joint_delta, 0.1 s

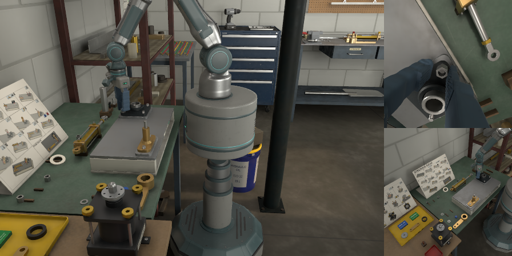R joints -20 25 124 0 32 157, 441 152 933, -1 0 -100, 69 -73 0, 28. Torso joints 206. Base. Camera -32 1458 1441, 11 -91 -41, -99 -12 0

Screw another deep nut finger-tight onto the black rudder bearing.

R497486469507546412500 B500500500
